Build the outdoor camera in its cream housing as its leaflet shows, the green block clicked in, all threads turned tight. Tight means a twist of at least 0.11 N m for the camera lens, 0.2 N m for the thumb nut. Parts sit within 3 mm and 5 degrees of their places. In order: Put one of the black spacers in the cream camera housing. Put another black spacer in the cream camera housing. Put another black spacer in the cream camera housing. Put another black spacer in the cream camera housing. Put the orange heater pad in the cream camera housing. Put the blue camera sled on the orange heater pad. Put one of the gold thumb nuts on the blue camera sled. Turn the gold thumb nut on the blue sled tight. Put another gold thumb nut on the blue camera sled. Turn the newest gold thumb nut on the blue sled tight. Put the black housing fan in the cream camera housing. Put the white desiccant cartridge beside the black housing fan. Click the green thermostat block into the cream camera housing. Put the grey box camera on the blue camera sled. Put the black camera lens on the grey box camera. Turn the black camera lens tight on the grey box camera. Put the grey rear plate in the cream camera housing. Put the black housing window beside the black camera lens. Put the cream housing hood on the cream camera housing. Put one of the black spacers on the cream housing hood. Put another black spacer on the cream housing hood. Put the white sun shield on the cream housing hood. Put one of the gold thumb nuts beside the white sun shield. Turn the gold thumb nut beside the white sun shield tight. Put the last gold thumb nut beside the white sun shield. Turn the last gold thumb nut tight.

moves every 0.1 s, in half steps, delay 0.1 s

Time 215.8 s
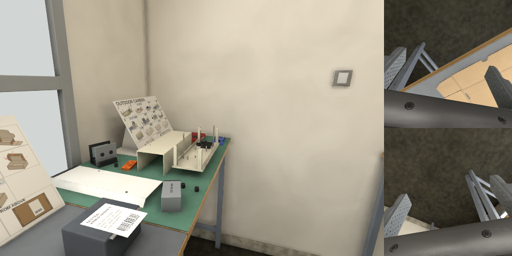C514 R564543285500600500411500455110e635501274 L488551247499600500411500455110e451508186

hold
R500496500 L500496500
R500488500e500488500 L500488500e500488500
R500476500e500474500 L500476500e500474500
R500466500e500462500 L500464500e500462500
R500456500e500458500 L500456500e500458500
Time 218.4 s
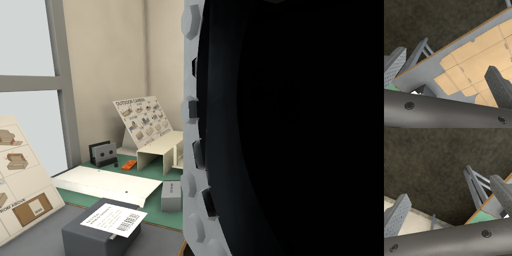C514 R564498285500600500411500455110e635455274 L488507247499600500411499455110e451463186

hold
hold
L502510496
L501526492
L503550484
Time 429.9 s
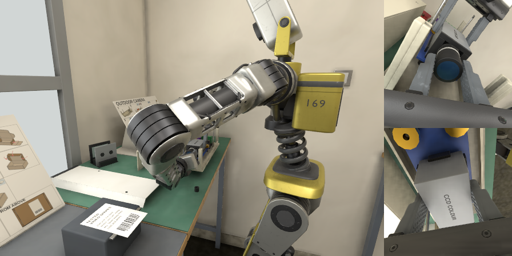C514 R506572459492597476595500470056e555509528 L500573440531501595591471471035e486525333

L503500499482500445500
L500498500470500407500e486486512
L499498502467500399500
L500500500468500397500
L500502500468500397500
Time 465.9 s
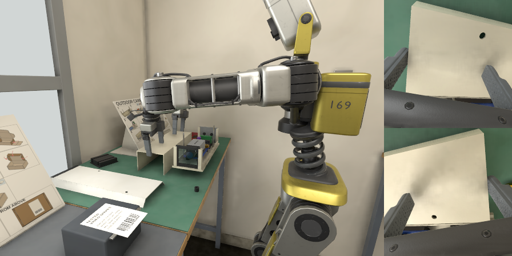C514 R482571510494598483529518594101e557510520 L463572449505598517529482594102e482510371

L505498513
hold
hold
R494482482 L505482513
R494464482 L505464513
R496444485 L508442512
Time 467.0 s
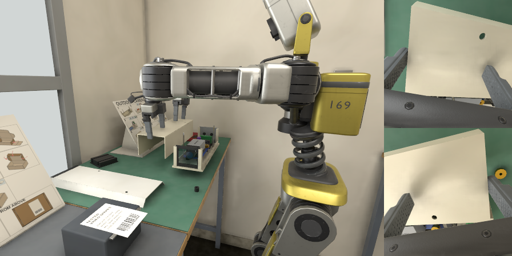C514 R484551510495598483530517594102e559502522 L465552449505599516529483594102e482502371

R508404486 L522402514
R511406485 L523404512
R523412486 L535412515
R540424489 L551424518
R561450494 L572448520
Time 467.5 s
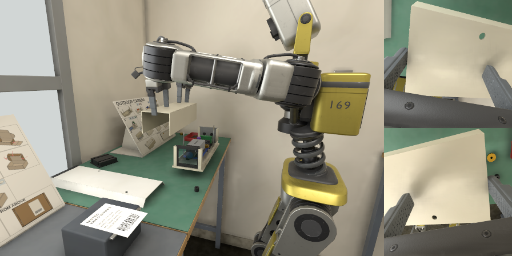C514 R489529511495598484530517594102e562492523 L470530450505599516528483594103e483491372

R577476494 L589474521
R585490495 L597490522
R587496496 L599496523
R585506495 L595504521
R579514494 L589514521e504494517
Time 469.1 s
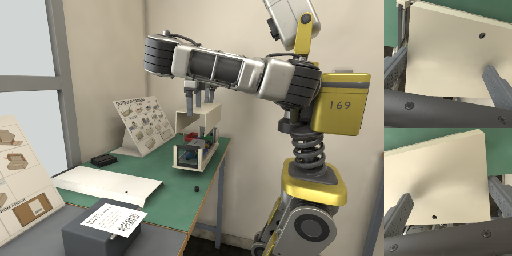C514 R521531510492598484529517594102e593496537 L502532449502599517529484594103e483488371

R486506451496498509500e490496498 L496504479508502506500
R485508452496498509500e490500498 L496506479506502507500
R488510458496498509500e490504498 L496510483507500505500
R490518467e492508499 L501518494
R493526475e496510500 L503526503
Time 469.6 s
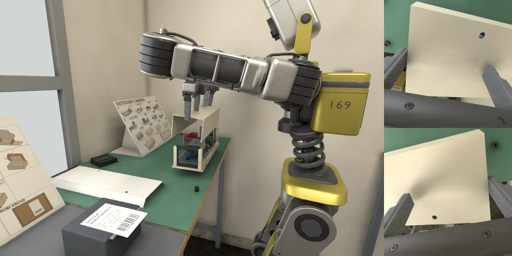C514 R519534502486598486528518594102e592496537 L500535441496598519530483594103e483489362

R494532482497498503500e500508500 L505532509504502500500
R496532485e502508501 L503530512
R496534483e500514500 L506532511
R496532483 L506530511
R497534486 L506532511
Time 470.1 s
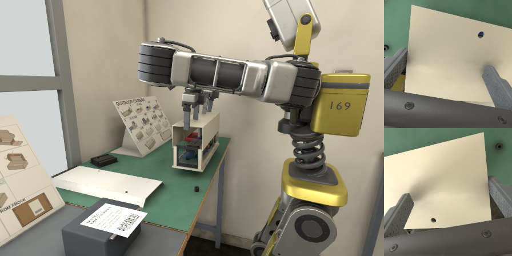C514 R518544502485598486528517594102e592498537 L499544441495598518530484594103e482493361

R496532485 L505530513
R496534485 L506532511
R496532485 L506530511
R497534486 L505532513
R497532486 L505530513e498512504
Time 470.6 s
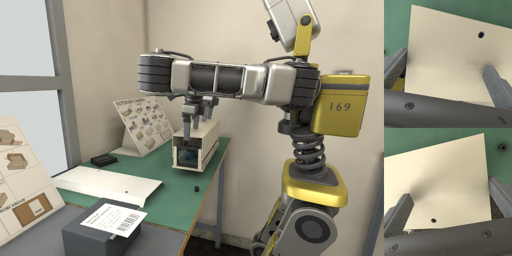C514 R518553502485598486528518594102e593502537 L499554441495598518530484594103e482499361

R497530486 L505528513e499510506
R496524485 L504522510
R496516485 L506512511
L506500511
hold
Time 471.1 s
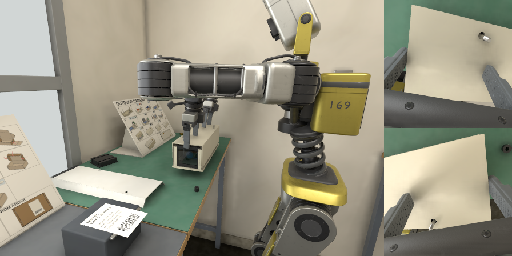C514 R518560502485598486528518594102e593504537 L499560441495598519530484594103e481502361

hold
R496504485 L503502512
R496510485 L503508512
R496508485
L505498513
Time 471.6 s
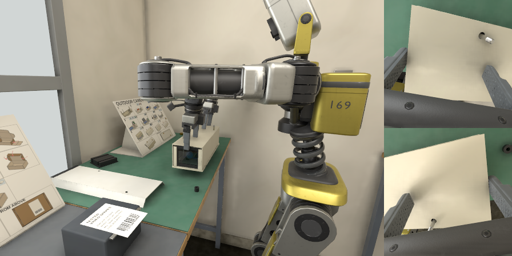C514 R518561502485598486528518594102e593504537 L499562441495598519530484594103e481502361

hold
hold
R499498497 L502498501
R503496508 L498496488
R503482512 L496482485
R504466517498502499500 L496464483
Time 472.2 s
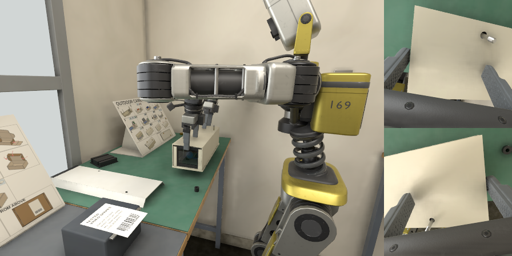C514 R519561503485598485527519594100e594505537 L499561439496598520531482593100e482503359

R493462527500510496500 L500450480498500499500
R479470543499522491500 L505448467494500499460
R464484565501536487500 L511462439488500497460
R456496583500546485460 L514476412484500496460
R457502595501550483460 L516490396482498497467
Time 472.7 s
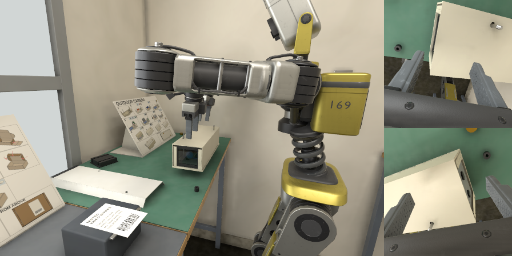C514 R514554514489598487546517587100e591502537 L500550429497599515530487594060e483497352

R466504594500552480460 L520502393482498497500e521492424
R492520575498554480468 L518526406484500496500
R516538548495556481500 L513552423486500496500
R537562511493556482500 L508580456
R547578481492552483500 L503596484496500500500
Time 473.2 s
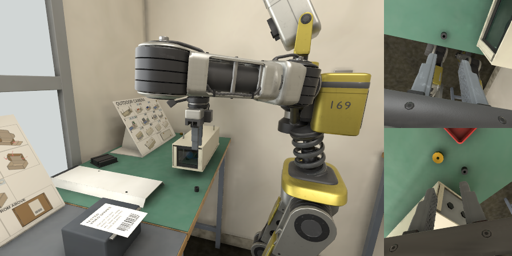C514 R511559533500599486584507554032e582503535 L504557405500600502529498596032e488498334

R546580468493546486500 L501596498
R539572469494540489500 L499584502498500499500
R523554482496524494500 L500562500e498522510
R509538493 L500540500
R503518499 L499518502
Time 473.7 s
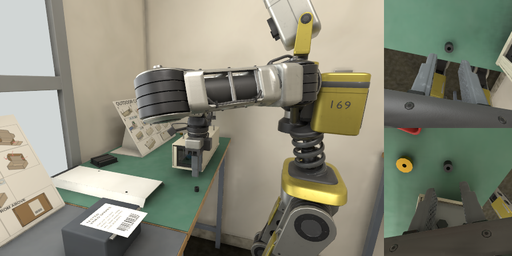C514 R520577527504598480597501523032e589510536 L505578404500600500529500596032e487508335

R500506500500500500500
hold
hold
L500514500
L500530500
L502546501
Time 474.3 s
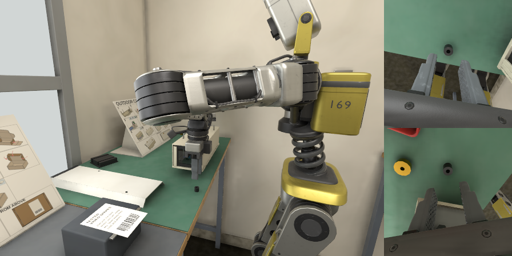C514 R520579527504598480597501523032e589510536 L505580404500600500529500596032e487510336

L500552500
L500546500500498500500
L500532500
L500516500
hold
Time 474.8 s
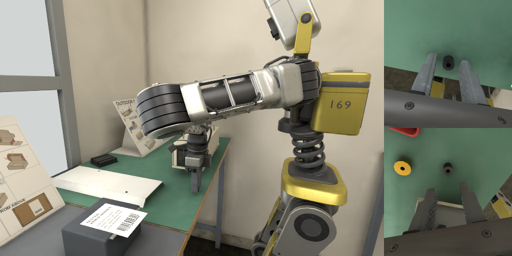C514 R520579527504598480597501523032e589510536 L505592404500600500529500596032e488515337

hold
L500500500499500502478
hold
hold
hold
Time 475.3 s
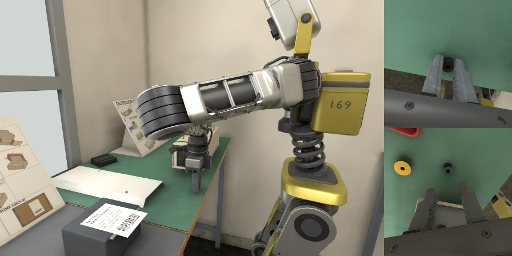C514 R520579527504598480597501523032e589510536 L505592404499600500529500596015e488516338

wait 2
R502516501 L499484502
R502532501 L499466502
R504546502499500497500 L498440506
R504552502 L497422512e492458503
R502546501 L496404516
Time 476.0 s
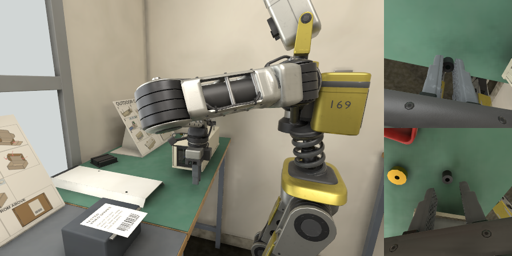C514 R521586527505598479597500523032e588513536 L504583405499600500529500596015e487513337

R501536503 L497396518
R500518500 L497392518501502498500
R500506500500500500478 L495394522
L490406539
L487424562e485456561
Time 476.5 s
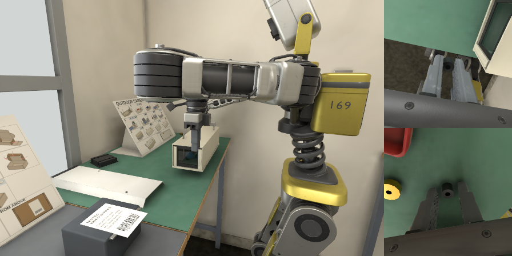C514 R521592527505598479597499523015e586516535 L503556411500600501529499596015e486500339

L481456585
L477484601
L476500607
L476502607
L477502601
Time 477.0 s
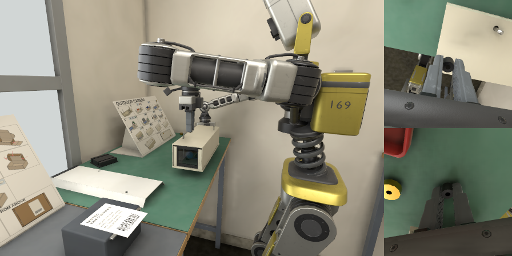C514 R521592527505598479597499523015e586516535 L498547435500600500529500596015e482494362

L480504587
L486514557
L493522525
L495518507
hold
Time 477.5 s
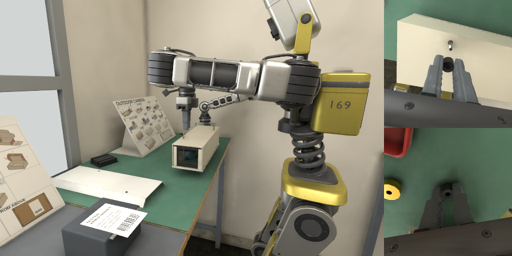C514 R521592527505598479597499523015e586516535 L494550451500600500529500596015e483495379

L500502500
hold
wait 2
L495502502
L488504503
L485504504
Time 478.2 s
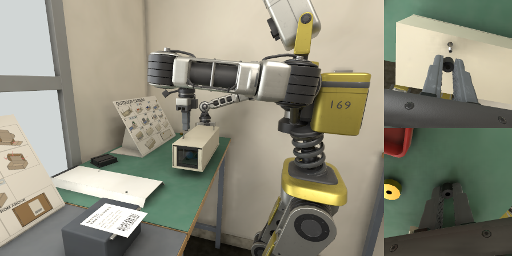C514 R521592527505598479597499523015e586516535 L494551451500600500529500596015e483496379

L487506505
L494510504
L499516502
L500520500500502500500
L500522500
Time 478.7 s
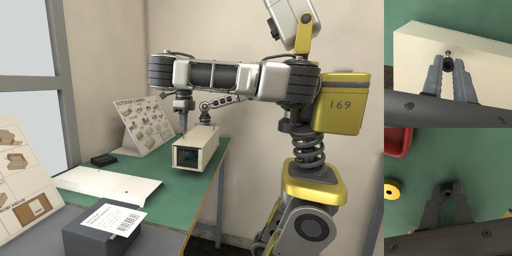C514 R521592527505598479597499523015e586516535 L491553452500600500529500596015e483497380

L500522500
L500520500
L500518500
L500516500
L500512500
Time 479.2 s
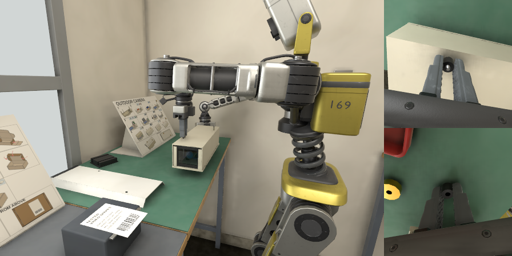C514 R521592527505598479597499523015e586516535 L491559452500600500530500595015e483500380

hold
hold
R500484500 L500502500498500499510
R501462498 L500500500498500499509
R501434494 L500488500
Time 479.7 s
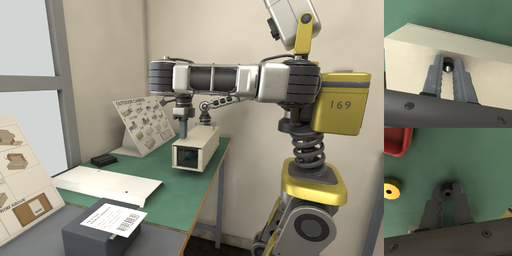C514 R521591527506598479597499523015e587515535 L491560452500600500530500595017e483500380

R503412488 L499470497
R503394484e514452508 L499454491
R503386482500500500500e515454506 L497444481
R504384480e511458505 L491438459
R505390474 L486440435
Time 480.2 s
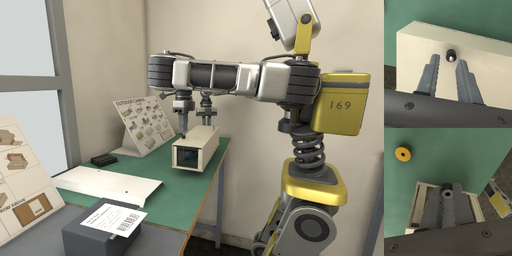C514 R521567524505598480597500523015e591506537 L491551450500600500530500595024e483496378

R508414447500500500500 L485456413
R514442417 L481472401
R518472397 L479486396500500500500
R518490390 L480494394e514498395
R518500390 L480500394
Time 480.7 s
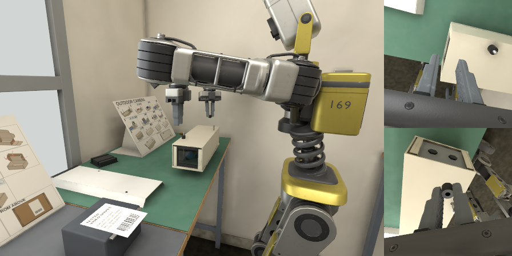C514 R524547507504598480597500523015e591499537 L487541427500600500530500595024e483492355

R516504402 L479502396
R510514435 L479500396
R504520469 L480500394
R501516492 L480500394
L481500396
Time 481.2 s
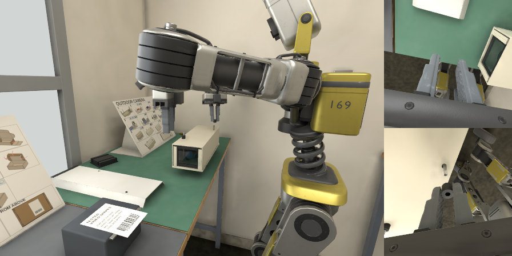C514 R528549487505598480597500523015e586500536 L482541402500600500530500595024e491495328

L483500403
L484500415
L488500436
L491500459
L494500482
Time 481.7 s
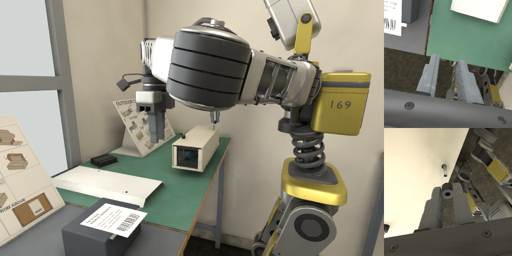C514 R528550487505598480597500523015e586500536 L477541375500600500530500595024e505499310

L498500495
hold
hold
R498502506500502500500
R497504512
R498504514
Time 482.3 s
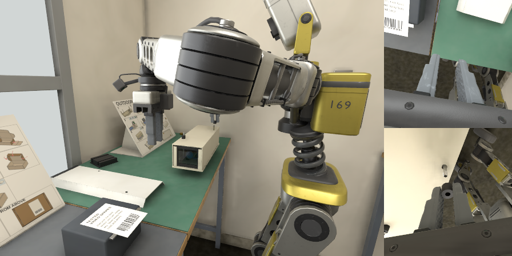C514 R528550487504598480598500522015e587500536 L477541373500600500530500595024e506499308

R499506513
R499514506
R499522502
R500526500
R500526500
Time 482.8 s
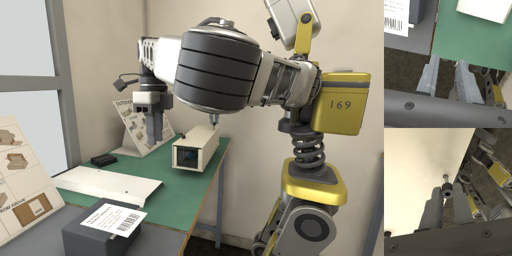C514 R527554490505598480598500522015e588502536 L477541373500600500530500595024e506499309

R500526500
R500524500
hold
R500504500
hold
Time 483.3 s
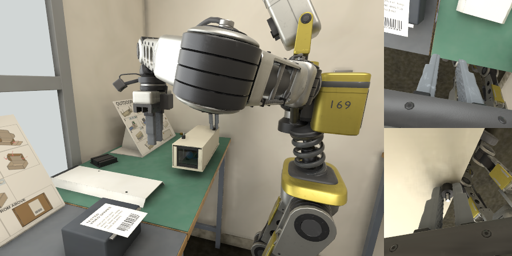C514 R527559490504598480598500522015e588504536 L477541373500600500530500595024e506499309

hold
R500502500500500500510
hold
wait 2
R500490500
R500476500e497484501
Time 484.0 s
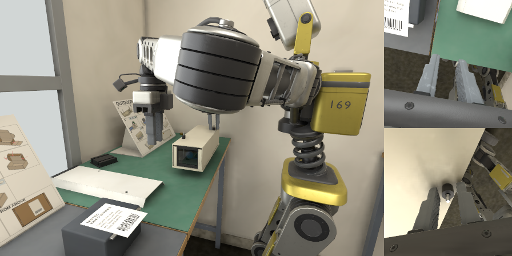C514 R527560490504598480598500522025e588504536 L477541373500600500530500595024e506499309

R500456500500500500540
R502438501501502498540
R507438505502512490540
R511452509502530475535
R517468512500544463500
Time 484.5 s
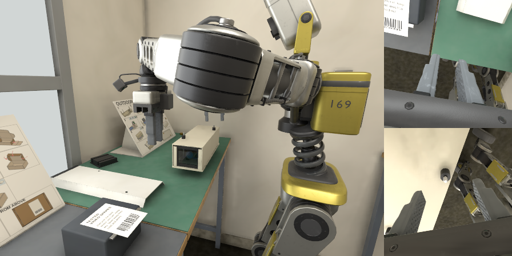C514 R528548490506598480598497518082e587499536 L477541373500600500530500595024e506499309

R519474512499548461500
R519474512495548461500
R519472510492548462500 L500500500
R518472510490548461500
R516472509486548461500
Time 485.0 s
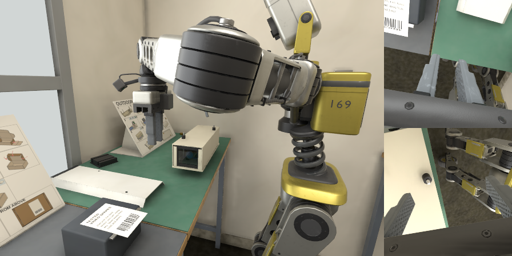C514 R533540493529591470590463478100e584496535 L477541373500600500530500595024e506499308

R516474509483548464500
R515480506479548467500
R513486505476548470500
R510490507473548471500
R510490507471546472500
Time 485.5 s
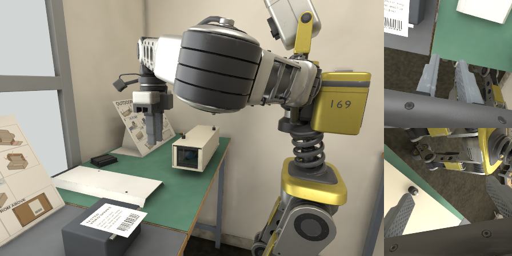C514 R537534495536572441557433453100e588498536 L476541373500600500530500595024e506499308

R508490508469546476500
R506492507467548480500
R505492509464548482500
R502492510462548486500
R502490512462548488500
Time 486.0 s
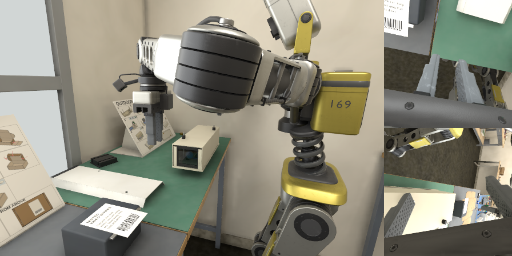C514 R539531497516543411520411460100e601503538 L476541373500600500530500595024e506499308

R501490513463548491500
R503490514461548494500
R502490516461546499500
R501490518462544503500
R500492515468538504500
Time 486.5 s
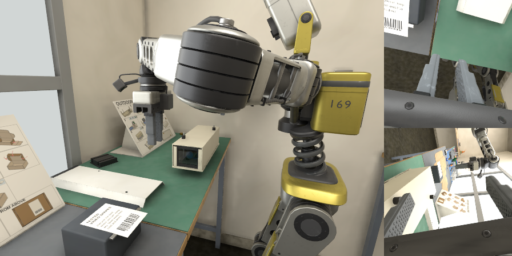C514 R539529501476509403502401490100e620506537 L477541373500600500530500595024e506499308

R500496511477528503500
R499498506488516502500
R500500504496506500500
hold
R500500500
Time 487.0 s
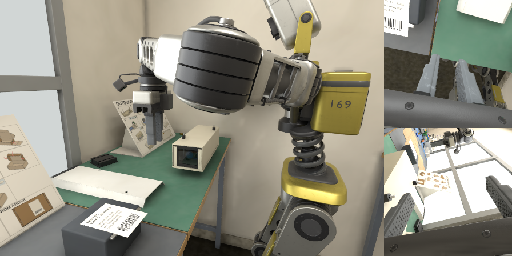C514 R539527503455492411504400507100e628506535 L476541373500600500530500595024e506499308

hold
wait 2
B497500508
B492500522
B486500538
R500498496 L502500496 B480499551
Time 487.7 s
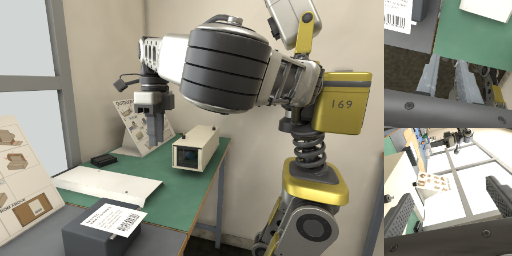C514 R537528502458491410504400508100e626506535 L479541370501600499527500596024e510499306

L502500496 B476498561
B473498568
B472498572
B472499572
B474499569
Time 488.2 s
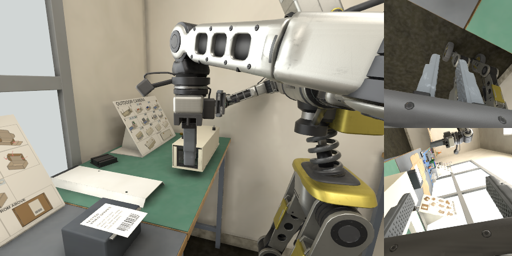C514 R530527482479492403502400508100e608506535 L502541340501600500505500600024e548499286

B477499561
B481498550
B486499537
B492500522
R499500502 L497500501
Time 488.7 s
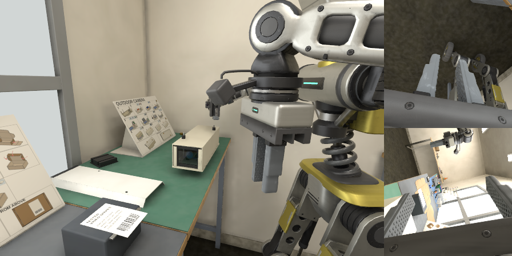C514 R527527464500492400500400508100e592506532 L529541319500600500484500599024e585499275

hold
L497500503
hold
hold
hold
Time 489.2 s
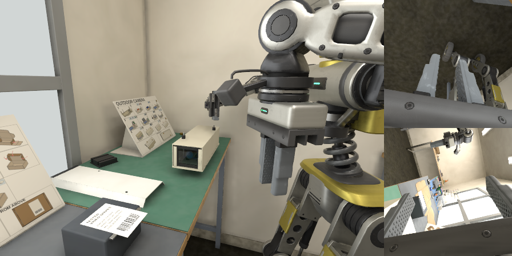C514 R527527463501492400500400508100e592506532 L531541318501600500483500599024e587499275

hold
R505510487500506500500
R510520472500514500500
R516534452498522499500
R520544437498530499500
R516550431498536499500
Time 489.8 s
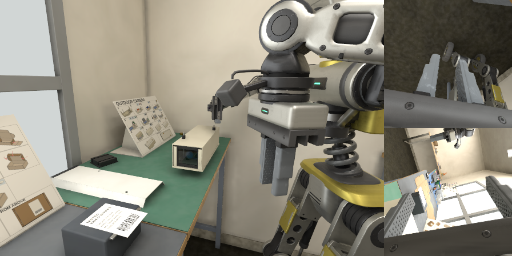C514 R528531457492491401501400509100e595505532 L531541318501600500483500599024e587499275

R510548430499538502500
R501544435499540502500
R497542440500540500500
R491540444500540500500
R486536446502540501500
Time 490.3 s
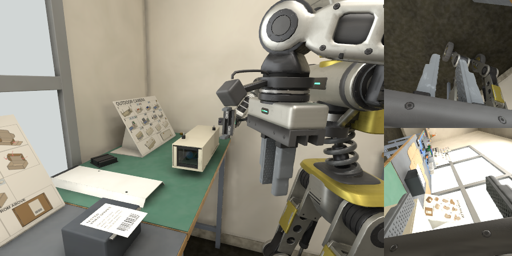C514 R531542441462489408504401510100e594508532 L531541318501600500483500599024e587499275

R480534450503540499500
R477532453503540499500
R471530457502540501500e443574465
R467530460502540501500
R462530462503542499500
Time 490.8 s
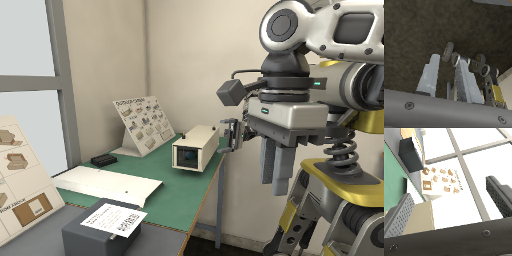C514 R526552426430490430507401508100e582524526 L531541318501600500483500599024e587499275

R462528462503542497500
R459526463503540497500
R457526464504540495500
R454526465502540494500
R451526466502540496500
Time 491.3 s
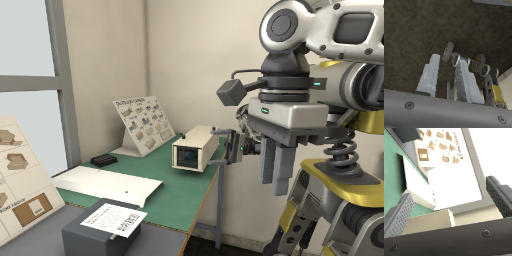C514 R515559416409493460507400503100e569546508 L531541318501600500483500599024e587499275

R447524466502540496500e469552400
R443524465501538494500
R440522463499538491500
R437526464500538489500
R431526462500536489500
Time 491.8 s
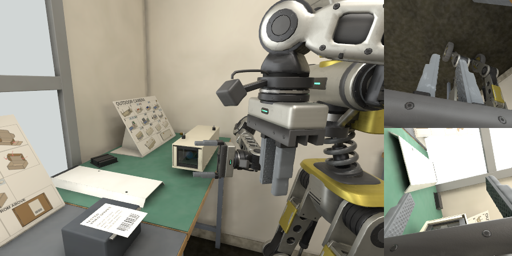C514 R502565407400497491503400500100e562560481 L531541318501600500483500599024e587499275

R429528463498536488500e478502384
R431528464498532488500e478490388
R434526465497526488500e483482397
R451522473496518490500e489482419
R465514481496512494500
